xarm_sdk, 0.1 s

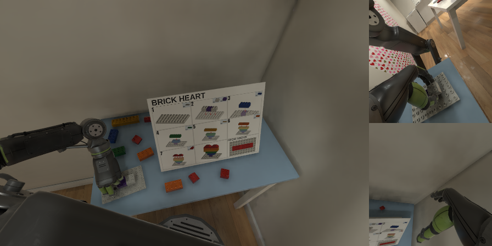R 586 -109 549, -1 0 -100, 100 0 -1, 96, tips 15 -12 123, 21 106 124, 4 106 125, -13 107 122, -28 104 102. L 202 320 38, -3 -1 -100, 83 55 -3, 27, tips 15 -25 124, 24 -67 125, 7 -67 125, -10 -42 56, -22 -42 51. Base. Camera 95 21 651, 58 15 -80, 25 -97 0
right.set_servo_cartesian([585.6, -108.9, 549.3, -179.7, 0.2, 90.0])
right.set_gripper_position(850)
right.move_thumb(14.9, -12.0, 123.1)
right.move_index(21.1, 105.6, 124.2)
right.move_middle(3.9, 106.2, 125.3)
right.move_ring(-12.5, 106.7, 121.6)
right.move_little(-28.1, 104.4, 102.2)
left.set_servo_cartesian([201.8, 320.5, 38.0, -178.2, -0.7, 123.6])
left.set_gripper_position(240)
left.move_thumb(15.5, -25.2, 123.7)
left.move_index(24.0, -67.5, 125.1)
left.move_middle(6.7, -67.2, 124.9)
left.move_ring(-10.0, -42.5, 56.0)
left.move_little(-21.8, -41.6, 51.3)
base.move(0.0, 0.0, 0.0)

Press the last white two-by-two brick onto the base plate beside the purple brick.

right.set_servo_cartesian([585.4, -108.9, 549.4, -179.7, 0.2, 90.0])
left.set_servo_cartesian([201.9, 320.6, 33.1, -178.3, -0.7, 123.6])
left.set_gripper_position(111)
left.move_thumb(16.4, -36.0, 121.2)
left.move_index(22.5, -62.2, 123.4)
left.move_middle(6.4, -61.0, 123.0)
left.move_ring(-10.5, -42.0, 56.4)
left.move_little(-21.1, -40.7, 52.1)
base.move(0.0, -0.1, 0.0)
